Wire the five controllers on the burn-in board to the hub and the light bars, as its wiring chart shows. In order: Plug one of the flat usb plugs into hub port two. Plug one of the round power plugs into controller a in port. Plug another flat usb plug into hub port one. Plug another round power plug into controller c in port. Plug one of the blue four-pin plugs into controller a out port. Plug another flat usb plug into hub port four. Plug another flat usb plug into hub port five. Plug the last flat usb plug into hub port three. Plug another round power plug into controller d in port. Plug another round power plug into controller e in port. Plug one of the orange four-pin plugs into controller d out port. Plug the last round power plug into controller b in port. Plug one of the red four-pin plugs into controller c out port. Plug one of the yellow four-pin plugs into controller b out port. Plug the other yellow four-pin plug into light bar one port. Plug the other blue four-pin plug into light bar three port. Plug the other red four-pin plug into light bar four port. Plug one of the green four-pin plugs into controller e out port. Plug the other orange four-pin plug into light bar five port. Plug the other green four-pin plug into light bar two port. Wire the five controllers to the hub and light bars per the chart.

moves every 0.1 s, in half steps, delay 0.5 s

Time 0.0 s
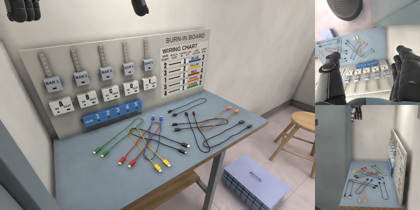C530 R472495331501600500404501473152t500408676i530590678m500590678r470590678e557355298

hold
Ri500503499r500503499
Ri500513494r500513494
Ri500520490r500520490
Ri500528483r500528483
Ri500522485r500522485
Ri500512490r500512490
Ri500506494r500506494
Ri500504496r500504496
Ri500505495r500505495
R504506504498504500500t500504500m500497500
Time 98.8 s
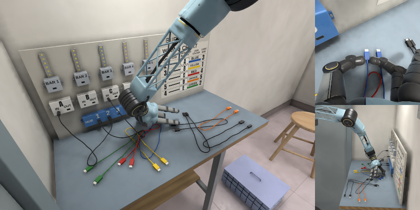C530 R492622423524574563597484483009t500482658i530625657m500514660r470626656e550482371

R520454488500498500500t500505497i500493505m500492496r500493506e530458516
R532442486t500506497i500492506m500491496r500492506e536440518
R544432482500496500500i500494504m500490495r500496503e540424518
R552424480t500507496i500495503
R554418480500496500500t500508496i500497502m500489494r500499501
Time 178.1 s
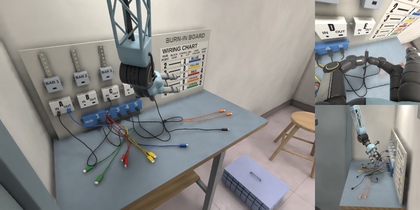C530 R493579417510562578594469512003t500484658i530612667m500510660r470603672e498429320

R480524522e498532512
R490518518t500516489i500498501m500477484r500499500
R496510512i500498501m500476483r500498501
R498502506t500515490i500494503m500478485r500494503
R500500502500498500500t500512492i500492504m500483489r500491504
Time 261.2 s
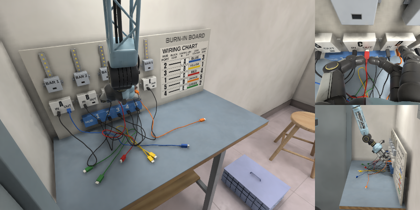C530 R453584415470567568590497543006t500482660i530593676m500512661r470595676e502433328

Rt500522484i500500501m500468476r500498501
R498502508t500519487i500498501m500472481r500497501
Rt500516490m500477485
R496500510t500513492m500481489
R496500512t500512493i500501500m500483491r500500501
R496500514t500511494m500485492r500501500
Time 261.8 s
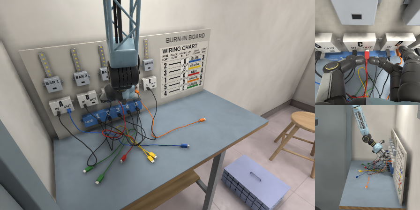C530 R453584415470567568590497543006t500482660i530594676m500512661r470595676e502433328

R496500514500500500500t500510494m500486492
Ri500501500m500486493
Rt500509495m500487493
hold
hold
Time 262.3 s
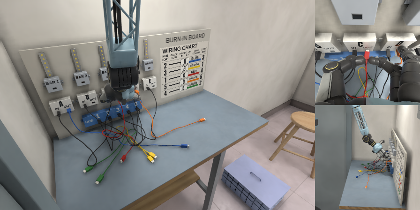C530 R453584415470567568590497543007t500482660i530592677m500512661r470593677e502434328

Rt500510494i500503498m500485491r500502499
Rt500517490i500506497m500475483r500506497
Rt500524484i500505497m500465473r500505498
Rt500525483i500501499m500464471r500501500
Ri500498501r500497501
Ri500497502
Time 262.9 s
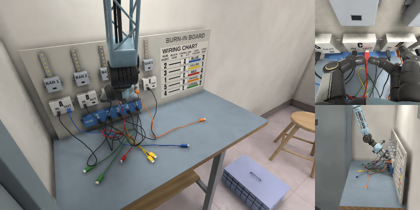C530 R453585416470567568590497543007t500482659i530594677m500512662r470595676e502434328

Rr500497501
hold
R498500510
R498502516
R500502522
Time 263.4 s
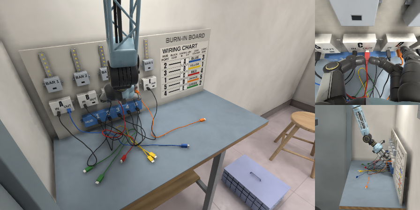C530 R453585416470567568590497543007t500483659i530598675m500513662r470597675e502434328

R498502526
R494502528502504500500
R492502528502506500500
R490502530500508500500
R494504530500510500500
R494504528502510500500i500499500r500498501
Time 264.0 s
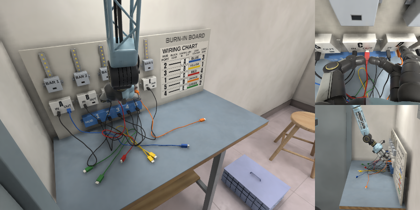C530 R453585416469567568590497543007t500483659i530596676m500513662r470596675e502434329

hold
hold
hold
hold
hold
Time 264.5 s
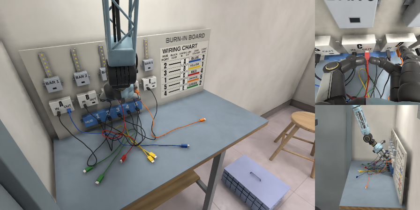C530 R453584416472568568592498540007t500483659i530596676m500513662r470596675e501434327

hold
R500504520502506500500
R502504516502510500500
R502506518502510500500
R500506520502510500500e480522478
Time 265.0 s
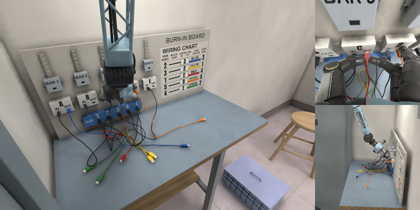C530 R452584417473567569592498538007t500483659i530595676m500513662r470595676e500435326

R500506522e484522484
hold
hold
hold
R504508520
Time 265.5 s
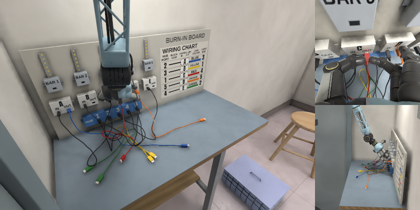C530 R452584417476567570594498534007t500483659i530595676m500513662r470595676e498436323

R506510516
hold
R506512520
R504512522
R504510524
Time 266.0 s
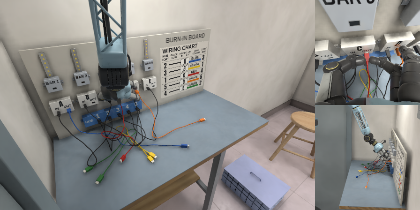C530 R452584417477567570594498533007t500483658i530595676m500513662r470595676e496437320

R502510524
hold
hold
hold
hold
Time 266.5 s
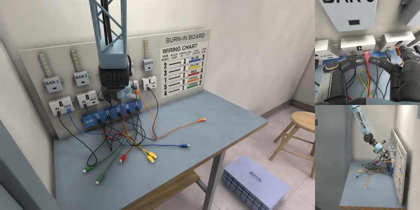C530 R452585417477567571594498533007t500483658i530595676m500513662r470595676e497437321

hold
hold
hold
R506504518
R508500514
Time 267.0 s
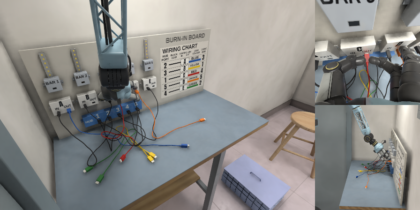C530 R451585418477567570594498533006t500484658i530595676m500513662r470595676e497437321

R508498516
R506496518
R504496520
R504498522
R502498522
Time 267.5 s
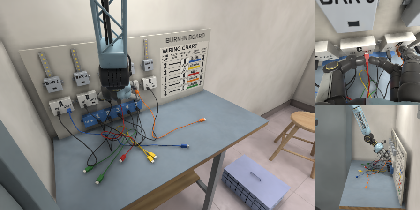C530 R451585418477567570594498533006t500484658i530595676m500512662r470595676e497437321

R502498522
hold
hold
R504506518
R506512516
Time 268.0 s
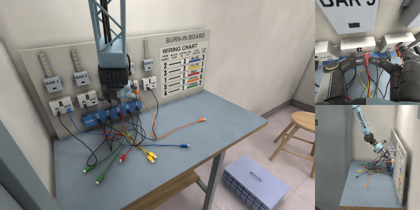C530 R451584418477567570595498533006t500483659i530595676m500513662r470595676e496437321

R506516516
R506518520
R504516522
R502516524
hold
R502514524
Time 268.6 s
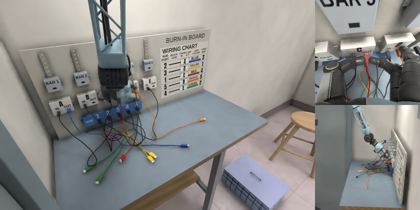C530 R451585418477567571595498533006t500483659i530595676m500513662r470595676e496437321

hold
hold
hold
R502514526
R500514526
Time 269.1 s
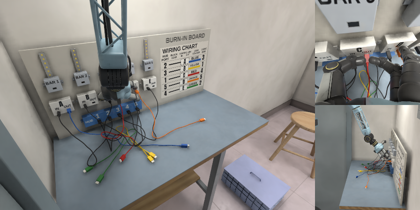C530 R451585418477567571594498533006t500484658i530595676m500513662r470595676e497438322

hold
R500514526
hold
hold
R500508512
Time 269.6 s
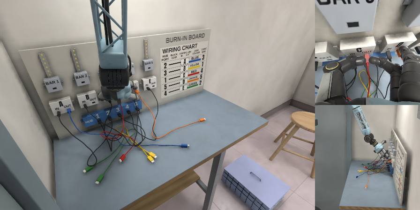C530 R451585418477567570594499533006t500484658i530595676m500514662r470595676e497438322

R500502502t500518490m500469479
R500502500t500506497m500488494
Rt500500499m500500499
Rt500499499m500501500
hold
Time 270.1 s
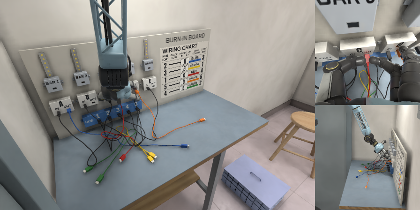C530 R451585418477567571595498533007t500484657i530595676m500514662r470595676e497438322

R500502500t500499500m500502501
R502502500t500496500m500504500
Rt500493500i500510495m500508499r500510495
Rt500493501i500519489m500506498r500519489
Rt500493501i500520488m500502498r500520488
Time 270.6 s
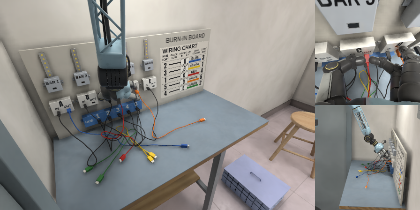C530 R451585418478567571595498532007t500483658i530595676m500514663r470595676e496438321

Rt500494502i500518488r500520487
R502496494t500492502i500511492m500501499r500517487
R506486486i500508493r500514488
R514476476t500494502i500505496m500501500r500509492e498470482
R522474464t500500501r500504496
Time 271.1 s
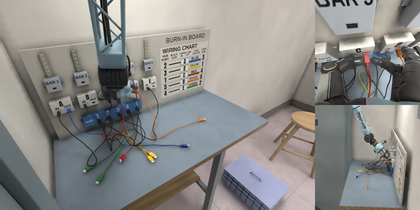C530 R452585419478567571595498531017t500479657i530603672m500520662r470603672e496438321

R532486450500498498500t500504500r500499500
R542504438500496496500t500506499
R552526424500494494500r500498502
R556542414498494494500e494502490
R560552408498492492500
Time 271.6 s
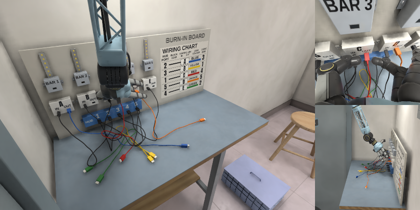C530 R453582416478567571595498532026t500471658i530623658m500521660r470626656e496434319

R560554406500492492500
R562554408500492494500
R562554408500492494500e480538486
R562554408500494492500e474544476
R560554406500492492500e474548474
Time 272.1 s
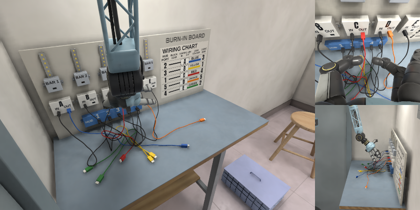C530 R465585398477568570593495535022t500476658i530625657m500521660r470625656e497428317

R558552410500492494500e476554476
R554548418500494494500e476556472
R544538434500496494500
R534528450500496496500
R520516472
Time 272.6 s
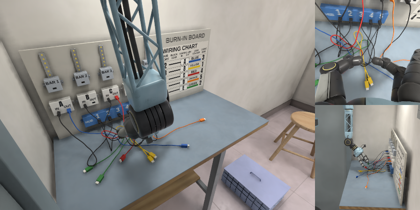C530 R481599373477569568590489542021t500477658i530625657m500521660r470625657e493436313

R510510488
hold
R500500500
hold
hold
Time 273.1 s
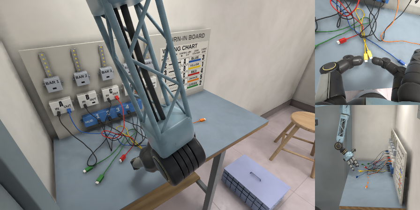C530 R494610353476570567587484547021t500477658i530625657m500521660r470625657e487448307

R498506506
R496514512
R494522520500502500500
R490528524500504500500
R490528522e498526502
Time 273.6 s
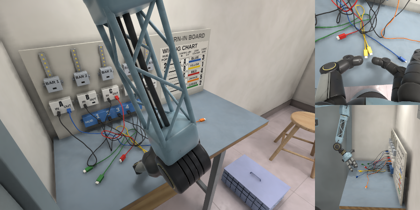C530 R495611351476570567586484548021t500477658i530625657m500521660r470625657e487449307

R492524516500502500500
R496520508
R498516506
R498514504
R498510502
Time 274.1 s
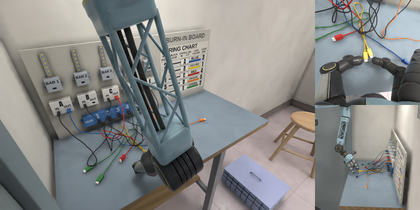C530 R493616356478570568587484546021t500477658i530625657m500521660r470625657e487453309

R500506500
hold
hold
hold
R502498500
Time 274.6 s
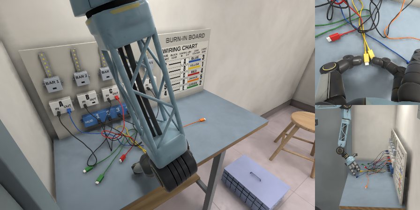C530 R492621358478570568588484545021t500477658i530625657m500521660r470625657e487458310

R502494498m500499500
R502496496
R504500496
R502504498
R502506500
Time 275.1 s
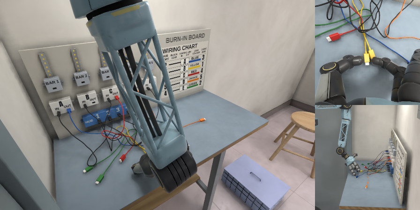C530 R492622358478570568588484545021t500477658i530625657m500521660r470625657e487459310

R500504500
Rm500501500
hold
hold
R502500498
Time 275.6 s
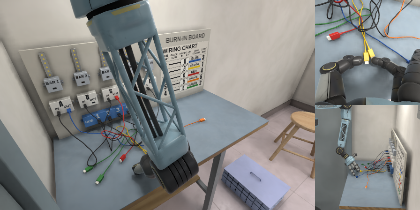C530 R493621357478570568588484545020t500477658i530625657m500520660r470625657e487459310

R502498496t500501501m500498500
R500498496t500504501m500495500
Rt500505500m500495500
Rm500495500
Rt500504500m500495500
Rt500503500m500495500
Rt500503500m500495500
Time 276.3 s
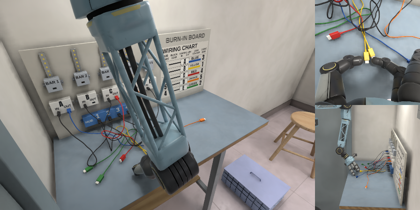C530 R493621357478570568588484545020t500478658i530625657m500520660r470625657e487459310

Rt500502498m500494497r500499501
Rt500511493i500497503m500481488r500494505
Rt500518487i500493506m500471478r500493506
Rt500521485i500491508m500467474r500492506
R500496500t500522484i500492506m500466473r500492506
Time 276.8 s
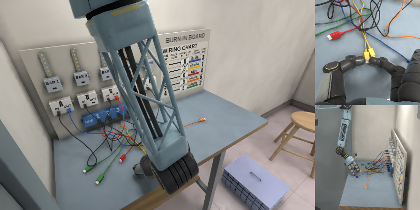C530 R493621357478570568588484545008t500482658i530625657m500514661r470625657e487459309

R500490498t500520487i500492506m500469478r500492506
R498482492500504500500t500517489i500490507m500474483r500492505
R496480480500508500500t500514491i500493504m500479487r500492505
R492482458500516498500t500512493i500497502m500483490r500492505e484478458
R488490440500522498500t500512492i500502499r500492505e478486442
R482496428500526500500t500513491i500505497m500481488r500492505e478490440
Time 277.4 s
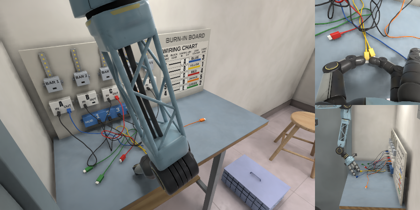C530 R493621357478570568588484545007t500482659i530616665m500513660r470616664e487458309

R484502428500528500500t500515490i500505497m500478486r500492504
R488508442500522500500t500517489m500475483r500495502
R492514462500516498500t500519487m500472480
R496516482t500521485m500469477r500498501
R498514494500502500500r500498501
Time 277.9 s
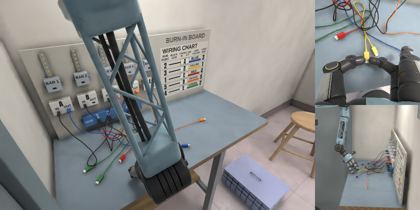C530 R491617349485571569592484536007t500482659i530603674m500513661r470604672e484454302

R502510498t500518488i500498501m500474482r500494502
Rt500515490i500497502m500478486r500493503
Rt500512492i500498501m500483490r500495502
R498500500t500514490m500479487r500499501
Rt500516489i500501499m500476484r500501500
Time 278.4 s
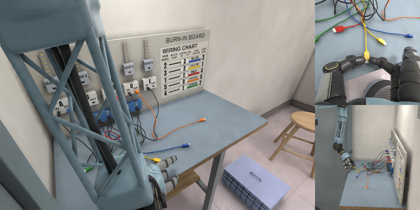C530 R488619336498570571597483520007t500482659i530607671m500513661r470596676e481455293

Rt500517488i500504497m500475483
Ri500506496
Rt500513492i500505497m500480488
Rt500505497i500502499m500493496
Rt500499500i500499500m500500501
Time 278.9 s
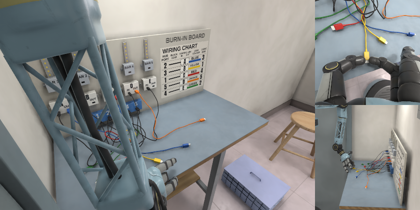C530 R488621336498570571597483520007t500482659i530603674m500513661r470593677e481457293

Ri500499501m500501500
Rt500498500
Rm500502499
Rt500496500i500504498m500504500r500506497
Rm500505500r500507497
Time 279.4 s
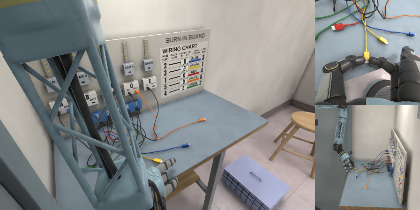C530 R488621336498570571597483520007t500482659i530603674m500513661r470594677e481457293

Rr500507496
Rt500499500i500509494r500513493
R502498500t500500499i500512492r500516490
R502488500500502500500t500498499i500516488m500503499r500516489
R500476502500504500500r500512491
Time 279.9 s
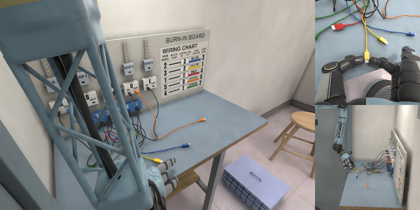C530 R488621336498570571597483520013t500480659i530604673m500516661r470596676e481457293

R500458508500510500500t500499500i500509493r500510492
R502446514502520500500e508446504
R500434524502534500500i500505495e514436512
R500428532502546500500r500502498
R500426540502556500500
